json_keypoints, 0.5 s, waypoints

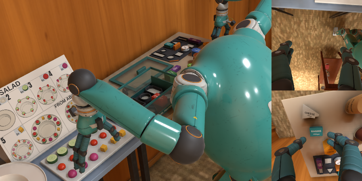R 358 -519 67, 1 0 -100, 9 100 0, 57, tips 0 -38 145, 12 36 146, -12 36 146. L 104 577 254, 0 0 -100, -1 -100 0, 126, tips 0 75 145, 12 -74 147, -12 -74 147. Base. Camera -556 1028 960, 60 -58 -55, -74 -66 -12
{"right": {"points": [357.2, -519.3, 187.0, 354.8, -557.8, 67.0, 361.7, -481.0, 67.0], "thumb": [0.0, -37.9, 144.8], "index": [11.5, 36.1, 146.3], "middle": [-11.5, 36.5, 146.3]}, "left": {"points": [104.8, 577.7, 373.6, 103.7, 504.2, 253.9, 104.9, 650.3, 253.3], "thumb": [0.0, 75.1, 145.4], "index": [11.5, -74.1, 146.5], "middle": [-11.5, -74.1, 146.5]}, "base": [0.0, 0.0, 0.000]}

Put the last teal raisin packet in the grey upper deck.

{"right": {"points": [352.3, -520.3, 152.2, 349.5, -558.6, 32.2, 356.5, -481.6, 32.3], "thumb": [0.0, -38.1, 144.9], "index": [11.5, 36.4, 146.3], "middle": [-11.5, 36.8, 146.1]}, "left": {"points": [105.1, 577.6, 373.7, 104.0, 504.2, 253.9, 105.2, 650.3, 253.4]}, "base": [0.0, -0.1, 0.000]}
